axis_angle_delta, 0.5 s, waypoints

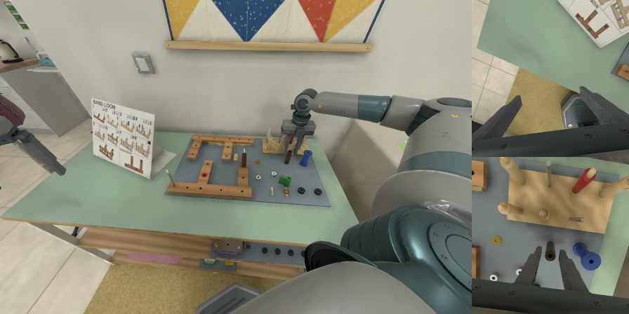R 507 -540 83, 0 0 -100, -54 -84 0, 38. L 632 335 252, 0 0 -100, 0 -100 0, 128. Base. Head -28 43. Camera 125 -39 592, 64 -34 -69, -47 -88 0

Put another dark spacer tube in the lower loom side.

right position: 0.0 0.0 -2.6; rotation: -0.11 -0.98 0.13 0.1
left position: 0.0 0.0 0.0
base: 0.0 0.0 0.0
